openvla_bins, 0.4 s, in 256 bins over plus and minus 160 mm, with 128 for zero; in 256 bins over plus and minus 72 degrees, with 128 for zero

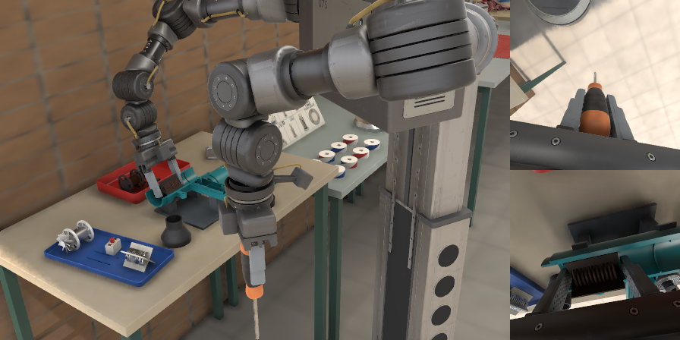R -233 46 1557, 34 92 20, 60 -38 71, 70. L 0 149 873, 5 89 45, 23 43 -87, 29. Base. Camera 791, -4 -90 -44

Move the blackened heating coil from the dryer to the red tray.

129 128 128 128 128 128 140 128 128 128 128 128 128 0 128 128 128
